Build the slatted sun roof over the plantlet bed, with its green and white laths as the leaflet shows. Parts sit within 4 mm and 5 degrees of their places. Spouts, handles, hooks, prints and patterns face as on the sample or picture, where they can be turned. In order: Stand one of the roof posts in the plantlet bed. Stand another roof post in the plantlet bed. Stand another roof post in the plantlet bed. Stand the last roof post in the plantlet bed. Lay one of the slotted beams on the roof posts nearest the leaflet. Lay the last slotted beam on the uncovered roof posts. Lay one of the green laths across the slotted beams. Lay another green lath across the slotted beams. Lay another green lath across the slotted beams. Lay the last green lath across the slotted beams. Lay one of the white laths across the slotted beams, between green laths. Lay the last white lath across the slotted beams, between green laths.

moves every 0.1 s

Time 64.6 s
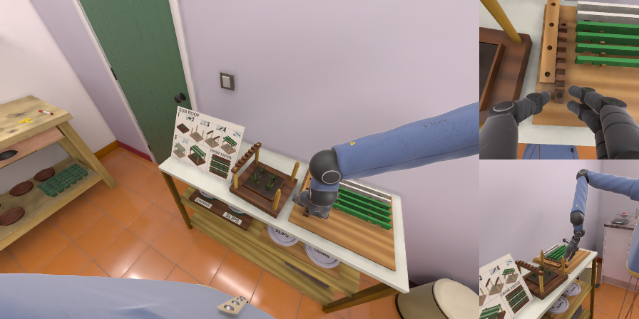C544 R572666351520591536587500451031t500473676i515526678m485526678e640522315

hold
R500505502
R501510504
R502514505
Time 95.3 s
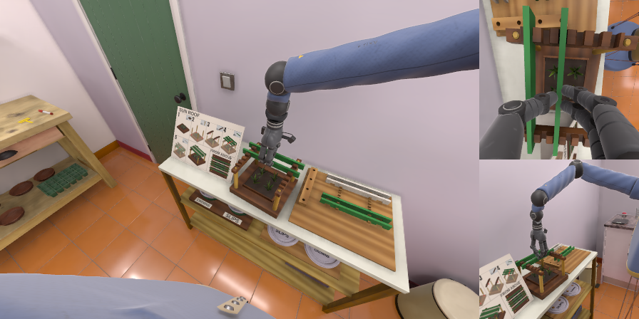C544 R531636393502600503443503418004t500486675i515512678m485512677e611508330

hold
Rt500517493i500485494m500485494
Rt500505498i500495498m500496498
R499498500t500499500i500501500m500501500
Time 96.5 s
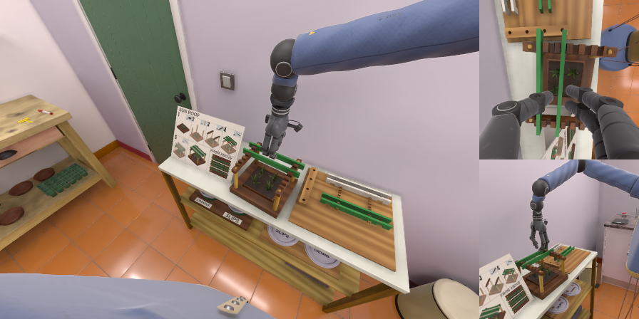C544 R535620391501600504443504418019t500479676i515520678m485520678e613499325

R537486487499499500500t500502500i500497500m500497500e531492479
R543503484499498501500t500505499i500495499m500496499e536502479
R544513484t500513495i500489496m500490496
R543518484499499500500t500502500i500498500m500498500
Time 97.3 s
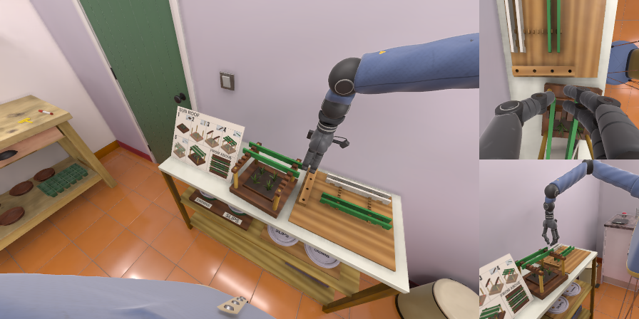C544 R574631378500600502446502416014t500481676i515517678m485518678e642502306

R543518484499498500500e529511477
R543518484
R543518484
R543517484500499499500
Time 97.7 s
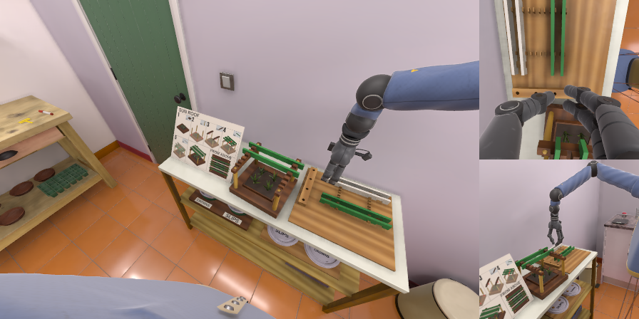C544 R593640371500600501448501415015t500480677i515518678m485518678e654507295

R543518484500498499500e523512476
R542518484e522511476
R542518484499499500500e521512476
R542520485e520514477
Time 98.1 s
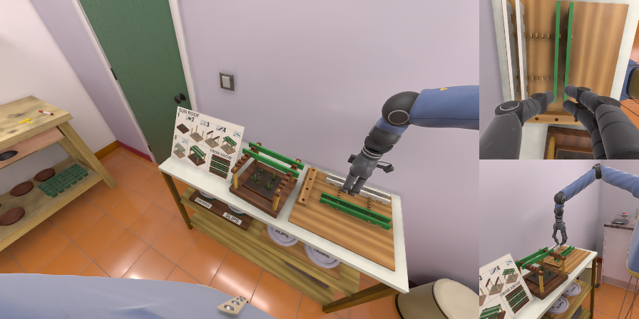C544 R613649364500600500450500413015t500480677i515518678m485518678e664512284

R539523486500499500500
R533529488500499499500
R526535490500499499500e514531490
R515530494e513535492
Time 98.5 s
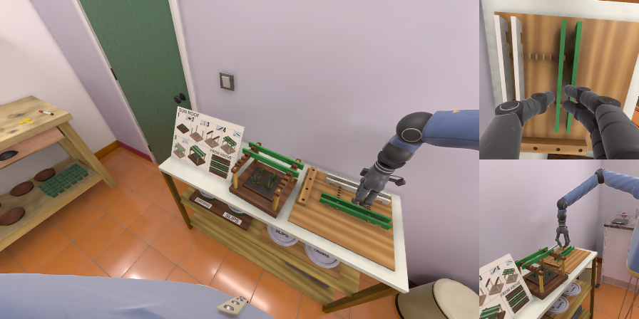C544 R626661360500600500451500413015t500480677i515518678m485518678e671521277

R505522496e507527498
R500510499e502513501
hold
hold
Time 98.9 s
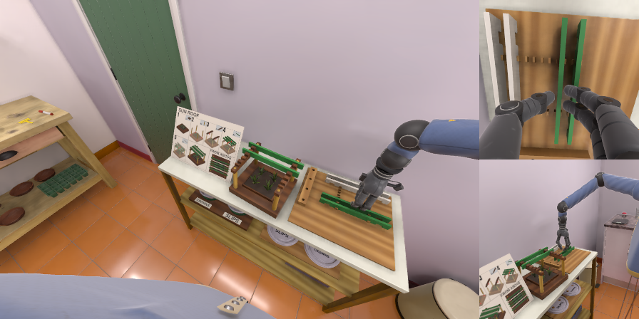C544 R628667359500600500451500413015t500480677i515518678m485518678e673528276

hold
R499499499
hold
R499500500
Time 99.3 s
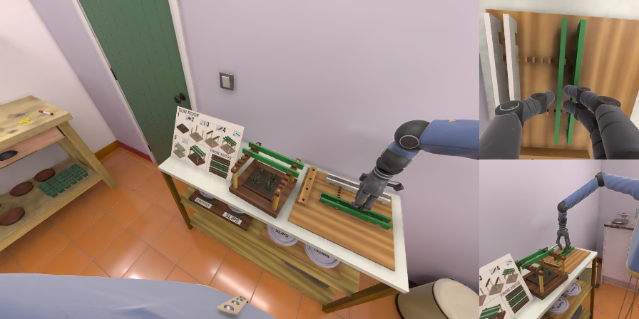C544 R628667359500600501451501413015t500480677i515518678m485518678e673528276

R498505499
R498511499
R499513499
R499512499t500504500i500495500m500495500
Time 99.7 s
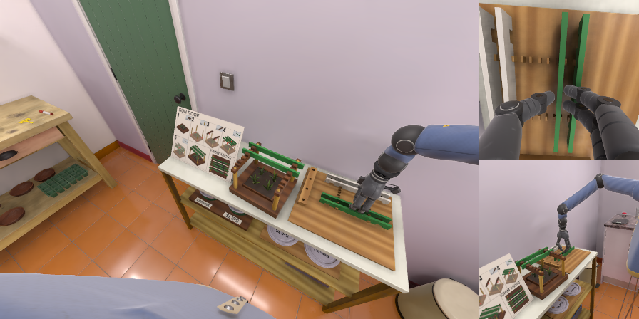C544 R628672359500600500451500413015t500480677i515518678m485518678e673531277

R498507499t500505500
R498503499t500505500i500495500m500495500
Rt500501500i500501500m500501500
Rt500510495i500494497m500494497
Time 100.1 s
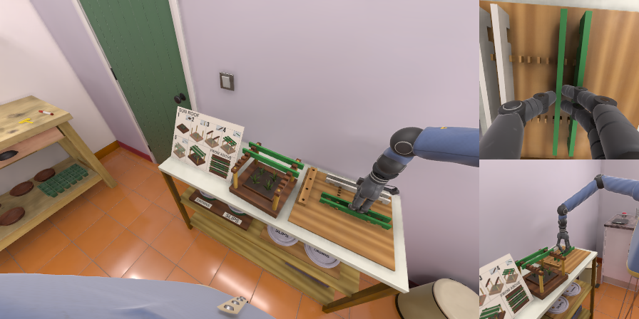C544 R628674359500600500451500413007t500483677i515513678m485513678e673532278

Rt500520490i500486494m500486494
Rt500527485i500480491m500480491
R498498499t500525486
R498491499t500525487
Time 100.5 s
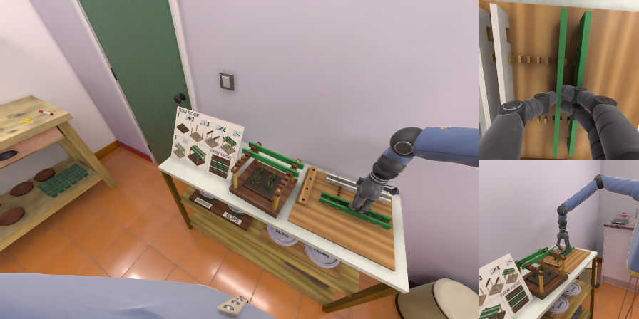C544 R628674359500600500451500413004t500486675i515512677m485512677e673532278

R499480500
R499465500e501481492
R498453499e500473490
R498447500e499472490
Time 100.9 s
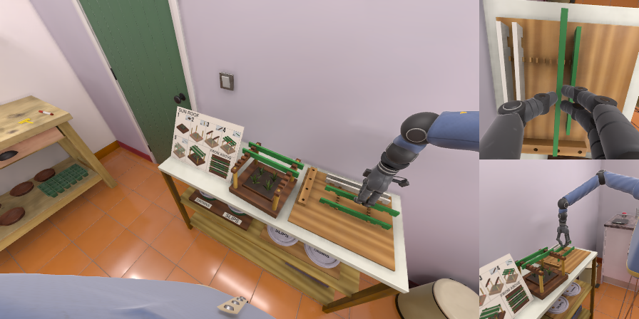C544 R628660359500600501451501413004t500486675i515512677m485512677e673524274

R498445500e498473490
R496445502e496473492
R490448502e494474495
R478453506e490476504
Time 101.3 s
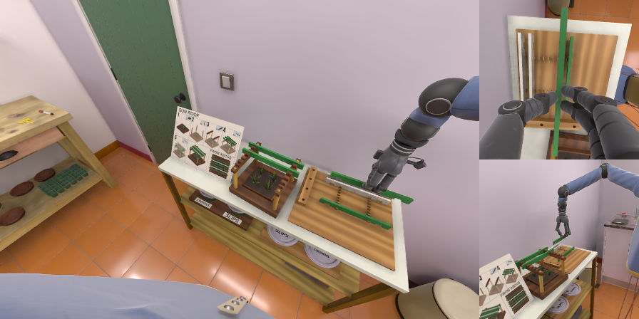C544 R625634360500600501451501413004t500486675i515512677m485512677e672511270

R466461510499501500500e485479515
R455475512
R449486514500501499500
R447494514501502500500
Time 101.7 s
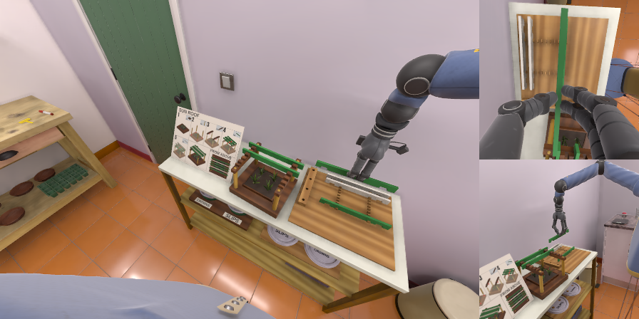C544 R605625366501600501450501414004t500486675i515512677m485512677e664504279

R447495514501502500500e477497533
R448495513e475496533
R446494513500501500500e473498534
R447495513501502500500e473500532
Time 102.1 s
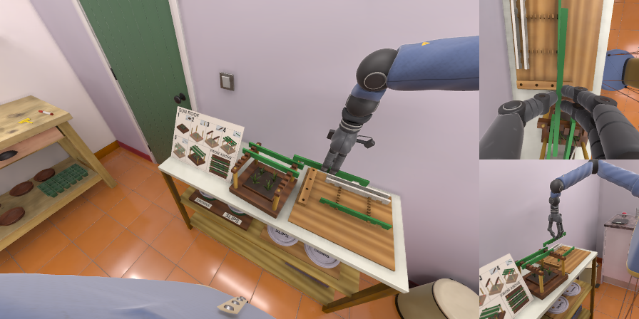C544 R582624372501600502448502415004t500486675i515512677m485512677e653502294

R447496514501502500500e471500532
R447496514e470502532
R447495514501501500500e468501531
R447495514501502500500e466501530
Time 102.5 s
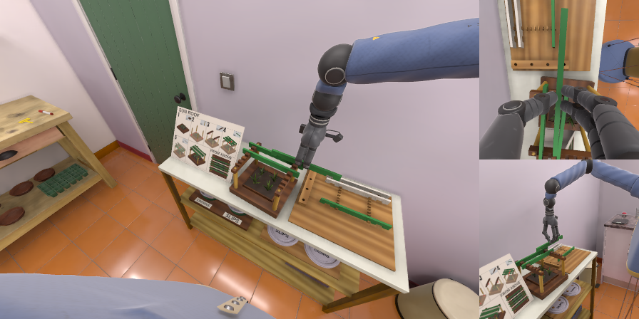C544 R563622377502600502446503416004t500486675i515512677m485512677e638501308

R447495514e464501529
R447496514501501500500e464502528
R447496513501501500500e462502527
R451499512501502500500e464503524
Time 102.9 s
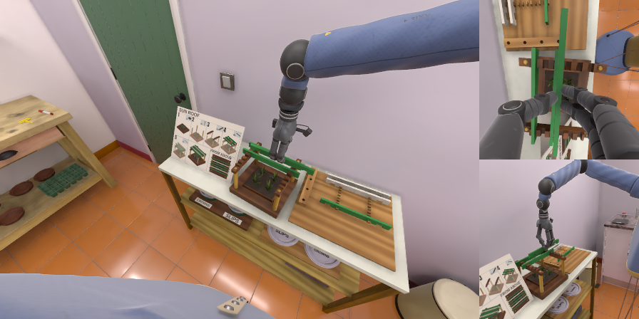C544 R537621384502600503444504417004t500486675i515512677m485512677e621500321

R457503511
R473507507
R488510502
R497507499
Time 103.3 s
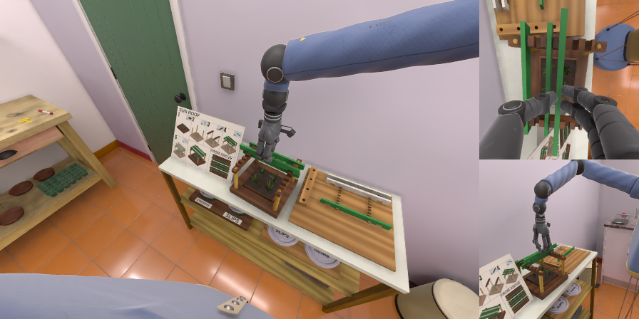C544 R528625386502600503443504418004t500486675i515512677m485512677e612503327

R499502499
hold
hold
R498504500
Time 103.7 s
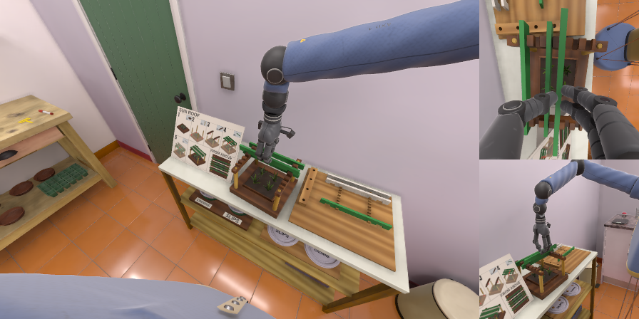C544 R527625387502600504443504418004t500486675i515512677m485512677e611504328

R499509500
R500511500499500501500
R499510500
R499510499
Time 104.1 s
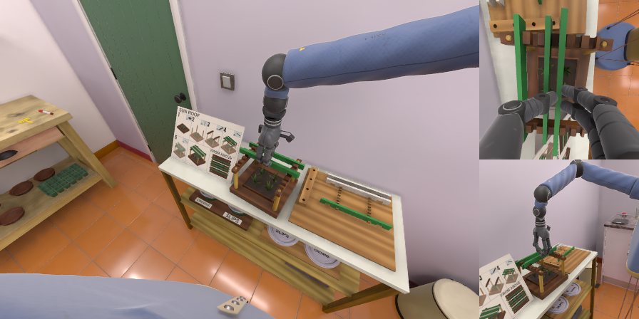C544 R528630387501600503443503418004t500486675i515512677m485512677e612507329

R498509499
R498507500
R499506500t500523489i500480491m500480491
hold
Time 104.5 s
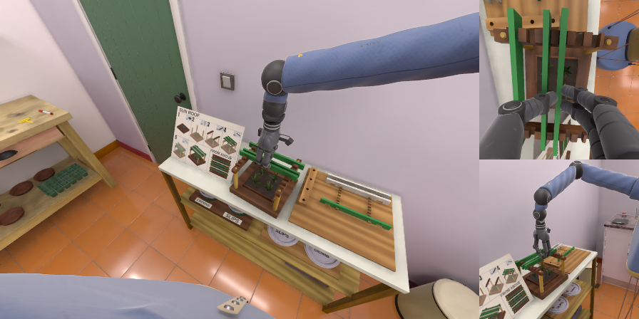C544 R528634387501600503443503418004t500486675i515512677m485512677e612510330

R499501499
hold
hold
hold
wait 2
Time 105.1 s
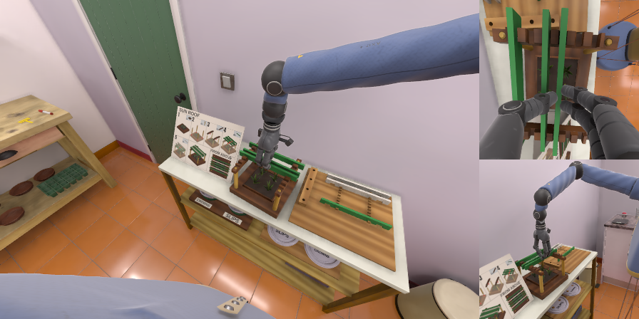C544 R528634387501600503443503418004t500486676i515512677m485512677e612510330

R499498500t500512495i500490496m500490496
R499497500t500501500i500499500m500499500
R499497499t500499500i500501500m500501500
R499496499
